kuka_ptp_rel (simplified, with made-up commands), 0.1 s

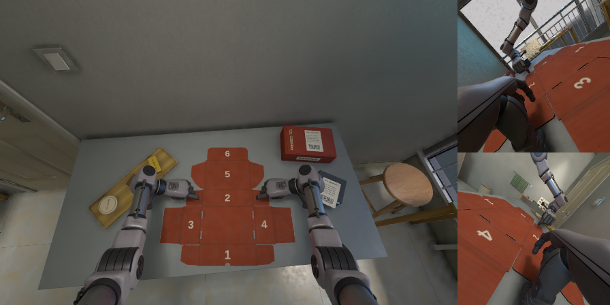R joints 21 7 53 62 -85 -105, 450 -166 14, 0 31 -95, -1 95 31, 37, tips 16 11 114, 24 82 115, 5 44 74, -11 40 66, -27 38 60. L joints 21 8 53 63 -85 -105, 449 175 15, 0 -31 -95, 0 95 -31, 36, tips 16 -12 114, 24 -82 116, 5 -43 74, -11 -40 66, -27 -38 59. Torso joints 592. Base. Head 0 63. Camera 223 0 905, 45 0 -89, 0 -100 0

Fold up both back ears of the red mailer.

R: PTP_REL {A1 0.01, A2 0.03, A3 0.08, A4 0.01, A5 -0.06, A6 0.07}
R: GRIP(37.5)
L: PTP_REL {A1 -0.05, A2 -0.11, A3 0.09, A4 -0.23, A5 0.07, A6 0.04}
L: GRIP(36.9)
